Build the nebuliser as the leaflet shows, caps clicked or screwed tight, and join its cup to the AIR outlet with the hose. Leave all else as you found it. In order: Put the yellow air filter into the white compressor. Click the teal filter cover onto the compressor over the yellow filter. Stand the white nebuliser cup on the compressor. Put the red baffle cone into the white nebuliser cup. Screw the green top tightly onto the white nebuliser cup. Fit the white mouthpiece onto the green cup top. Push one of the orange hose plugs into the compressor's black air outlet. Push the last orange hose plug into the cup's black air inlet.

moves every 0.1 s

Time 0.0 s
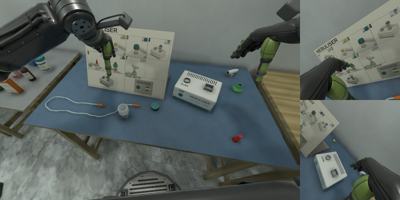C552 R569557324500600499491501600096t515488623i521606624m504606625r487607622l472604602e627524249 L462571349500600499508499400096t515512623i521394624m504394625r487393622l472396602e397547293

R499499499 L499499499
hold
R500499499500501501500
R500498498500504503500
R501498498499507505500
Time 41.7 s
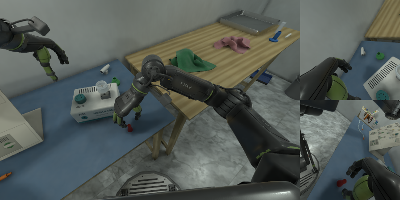C552 R479605305501600499413500450036t515522624i524572626m506572625r490540566l479539560e568585310 L418570339500600500507500400075t515499625i524408626m506408625r490460566l479461560e373553263

R492500497
hold
hold
hold
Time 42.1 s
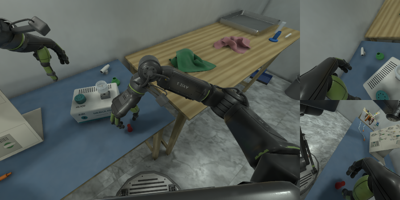C552 R478606305500600500414500449036t515522624i524572626m506572625r490540566l479539560e566585310 L419570339500600500507500400075t515499625i524408626m506408625r490460566l479461560e372553263

hold
hold
R502499499
L502498499
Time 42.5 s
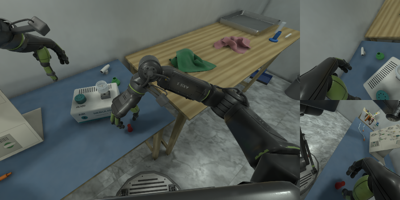C552 R478606305500600500414500449036t515522624i524572626m506572625r490540566l479539560e566585310 L418570339500600500507500400075t515499625i524408626m506408625r490460566l479461560e373553263

hold
hold
L501499499
R501505499t500505500i500495500m500495500
R501515499
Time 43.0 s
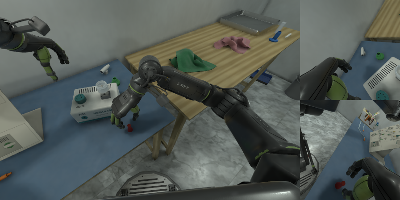C552 R478606305500600500414500449034t515522624i524571626m506571625r490540566l479539560e566585310 L419570339500600500507500400075t515499625i524408626m506408625r490460566l479461560e373553263

R502519499i500494500
R502514500t500504500i500494500m500495500
R501507500i500494500
Rt500504500i500494500m500495500
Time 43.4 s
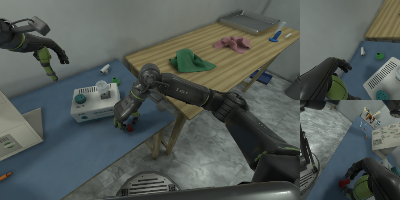C552 R478613305500600500414500449021t515528624i524563626m506565625r490540566l479539560e567588308 L419570339500600500507500400075t515499625i524408626m506408625r490460566l479461560e373553263

R501500499t500504500i500494500m500495500
Rt500504500i500494500m500495500
Rt500504500m500495500
Rt500504500m500496500
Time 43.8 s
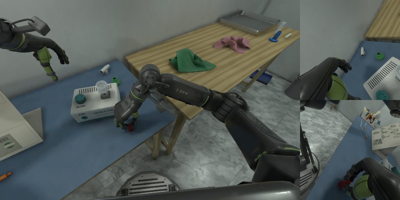C552 R479613305500600500414500449011t515532624i524557626m506559625r490540566l479539560e567588308 L419570339500600500507500400075t515499625i524408626m506408625r490460566l479461560e373553263

Rt500504500
Rt500502499i500497499m500499499l500500499
Rt500506498i499495498m500498498r500500497l500500498
Rt501507497i499494498m500497498l501500497
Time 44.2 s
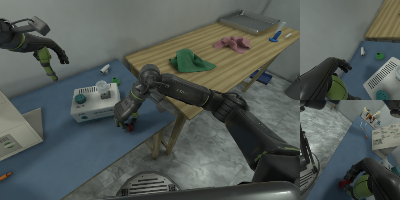C552 R479613305500600500414500449008t515534624i524556626m506557625r490540566l478539559e567588308 L419570339500600500507500400075t515499625i524408626m506408625r490460566l479461560e373553263

Rt501508498m500497499r500500497
R499492500500501500500r500500497l501501497
R497478503r500500497
R493466508500502500500r500500497l500500498
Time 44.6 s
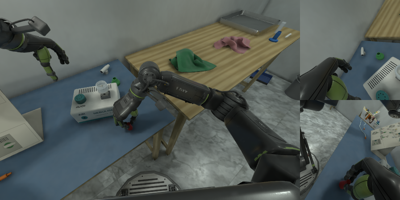C552 R478609306500600500413500450007t515535624i524555625m506557625r490540562l479540556e566586309 L419570339500600500507500400075t515499625i524408626m506408625r490460566l479461560e373553263

R488459513500503500500r500500497l500500498
R484457516500504500500
R483457518500504500500i499495498r500501497l500501498
R483459519500504500500
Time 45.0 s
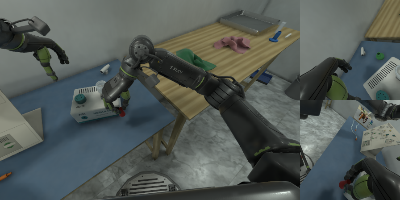C552 R471591313501600499411500455007t515535624i524555625m506557625r490540559l479540553e557575315 L419570339500600500507500400075t515499625i524408626m506408625r490460566l479461560e373553263

R482460520500503500500
R481460521500503501500t502507498r499501499l500501498
R480461522501504501500
R478465524501504500500
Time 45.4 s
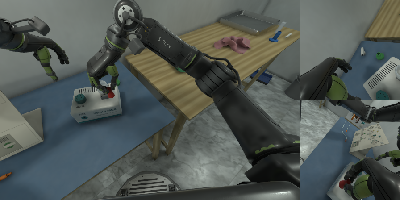C552 R463575322500600499409500459007t515534624i524555625m506557625r490541557l478542551e547561317 L419570339500600500507500400075t515499625i524408626m506408625r490460566l479461560e373553263

R476469526500504500500r500502499e471461499
R478484524500504500500t502509497i498494498m500496498e478463497
R484507518501503500500t502510497e491479497
R492517511501502500500e499494498
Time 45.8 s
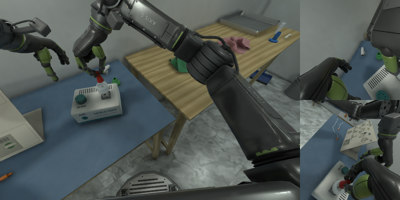C552 R453569332501600499407501464006t515535624i524555625m507556624r490543556l478542551e538548316 L419570339500600500507500400075t515499625i524408626m506408625r490460566l479461560e373553263

R498510505501501501500
Ri499493498
R502500498
hold
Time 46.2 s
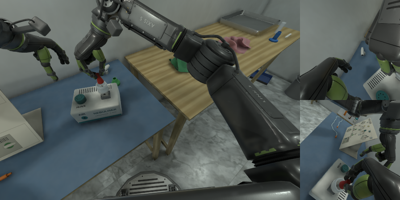C552 R452572334500600500406500465006t515535624i524555626m507556624r490543556l478542551e538548316 L419570339500600500507500400075t515499625i524408626m506408625r490460566l479461560e373553263

hold
hold
Rt501507498i498495498m499498499
hold
hold
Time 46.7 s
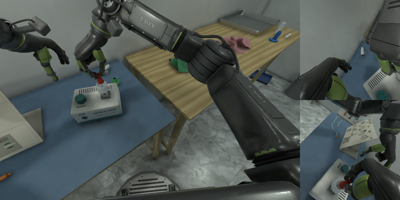C552 R452572334500600500406500465006t515535624i524555626m506556624r490543556l478542551e538548316 L419570339500600500507500400075t515499625i524408626m506408625r490460566l479461560e373553263

R502501498498500501500t502507498
R502504498496500502500e503504500
R502508498e503502501
R502509499e502501501
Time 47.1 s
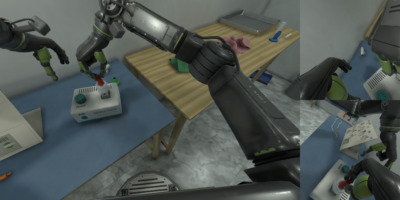C552 R452574333499600496406497465006t515535624i524555626m506556624r490543556l478542551e539549317 L419570339500600500507500400075t515499625i524408626m506408625r490460566l479461560e373553263

R501511499e502505500
R501512499e502507500
R501511499
R501509499
